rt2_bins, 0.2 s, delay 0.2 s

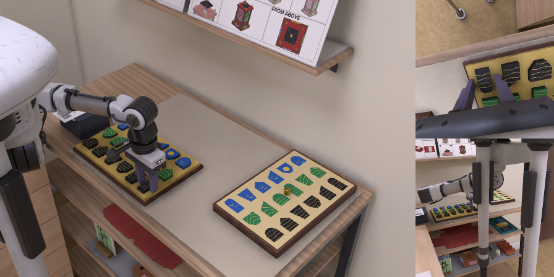R 534 -82 845, 0 0 -100, 21 98 0, 40. Base. Camera -192 -720 1722, 68 42 -61, 53 -85 1

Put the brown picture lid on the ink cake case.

0 135 114 131 128 128 128 162 128 128 128
